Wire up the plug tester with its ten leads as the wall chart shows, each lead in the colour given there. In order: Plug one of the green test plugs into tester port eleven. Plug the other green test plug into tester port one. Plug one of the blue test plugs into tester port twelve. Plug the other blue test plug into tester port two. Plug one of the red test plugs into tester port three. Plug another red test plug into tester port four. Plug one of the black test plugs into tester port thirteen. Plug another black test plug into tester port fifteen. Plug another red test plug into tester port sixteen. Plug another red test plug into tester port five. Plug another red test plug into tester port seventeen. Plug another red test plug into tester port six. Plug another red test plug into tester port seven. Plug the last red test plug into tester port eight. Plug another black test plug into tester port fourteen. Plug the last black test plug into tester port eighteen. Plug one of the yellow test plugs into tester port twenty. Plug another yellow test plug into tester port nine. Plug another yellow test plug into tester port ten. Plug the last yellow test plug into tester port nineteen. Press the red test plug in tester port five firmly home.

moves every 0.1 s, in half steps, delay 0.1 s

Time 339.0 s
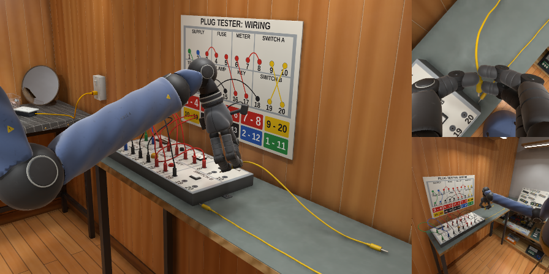C517 R519608518540591493486499401000t500487659i515505660m485512660e418580417

R432480477503450467500
R434480485508452468500
R435478493510454467500e376532419
R437478502512454467500e373526426
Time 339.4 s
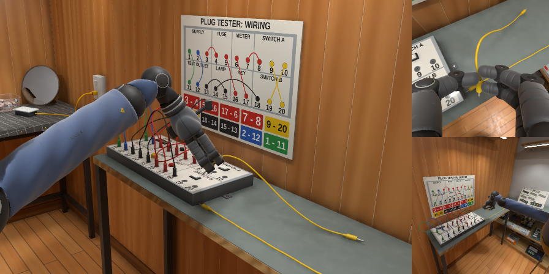C517 R506605514559579514521501402000t500487659i515505660m485512660e400585396

R441480510514454469500e367524437
R443482520518454470500e374520450
R445480530521454471500e409502443
R448482535523454473500e450486433
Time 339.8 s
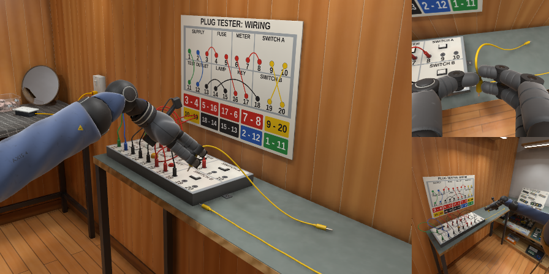C517 R495600517566563541551502414000t500487659i515505660m485512660e378588384

R454484534526454476500e482474422
R472498514528454478500e508460409
R495512485529454480500e527448401
R514532469529454484500
